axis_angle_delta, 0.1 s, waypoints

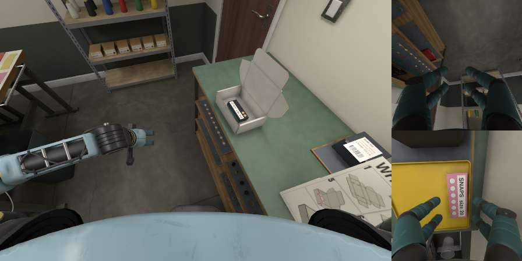R 211 -779 940, 2 -6 -100, 29 -96 6, 56, tips 19 -36 130, 19 36 131, -19 36 131, -19 -36 131. L 413 216 930, 50 -2 -86, 4 100 0, 30, tips 18 23 131, 19 -23 131, -19 -23 131, -19 23 131. Base. Head 0 58. Camera 120 -2 1456, 53 0 -85, 0 -100 0

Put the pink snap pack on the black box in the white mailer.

right position: 0.2 -0.6 -5.2; rotation: -0.65 -0.27 0.71 1.9; gripper: 5.6; thumb: 0.0 0.1 0.0; index: 0.0 0.0 0.0; middle: 0.0 0.0 0.0; ring: 0.0 0.0 0.0
left position: 0.0 0.0 0.0; rotation: 0.14 0.92 -0.36 0.6; gripper: 3.0; thumb: 0.0 0.0 0.0; index: 0.0 0.1 0.0; middle: 0.0 0.0 0.0; ring: 0.0 0.0 0.0
base: 0.0 0.0 0.0
head: 1.0 -0.2
